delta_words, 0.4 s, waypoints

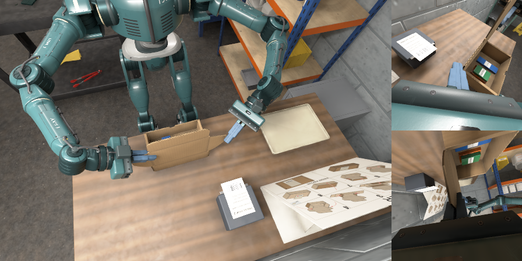R -124 605 216, 82 52 24, -28 0 96, 2. L 121 618 280, -58 53 -62, -73 0 69, 0. Base. Camera 1623, 2 89 45, 100 -2 0

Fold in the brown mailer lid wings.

R right 0 tipaway 0 close 2 L left 22 away 23 cw 6 open 29 B500500500
